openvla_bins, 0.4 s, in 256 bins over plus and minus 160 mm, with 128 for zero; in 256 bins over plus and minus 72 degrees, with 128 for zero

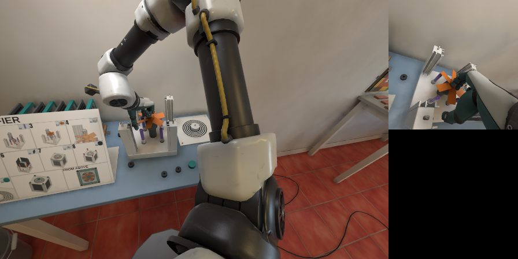R -216 -39 610, -8 70 71, 21 -68 70, 63, tips 15 5 124, 23 84 126, 4 82 124, -10 40 66, -21 39 60. Base. Head -64 42. Camera 610, 9 -71 -70

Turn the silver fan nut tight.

129 113 145 128 128 128 189 128 128 128 127 131 128 128 132 129 128 128 128 128 128 128 128 128 128 128 128
